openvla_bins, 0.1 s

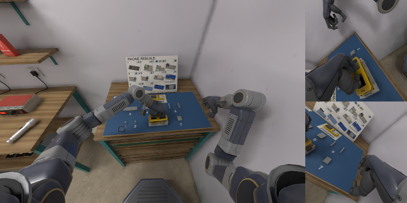R 306 55 582, 0 69 72, -8 -72 69, 25, tips 16 19 107, 16 75 107, 6 43 74, -10 40 66, -21 39 59. L 35 100 650, 1 69 73, -100 7 -6, 3, tips 18 -33 106, 19 -58 108, 7 -43 65, -10 -41 58, -21 -40 53. Base. Camera 606, 0 -69 -72

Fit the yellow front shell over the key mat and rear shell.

128 128 128 128 128 128 67 128 128 128 128 128 128 128 128 128 128 128 128 128 128 128 128 128 129 128 128 128 0 128 128 128 128 128 128 128 128 128 128 128 128 128 128 128 128 128 128
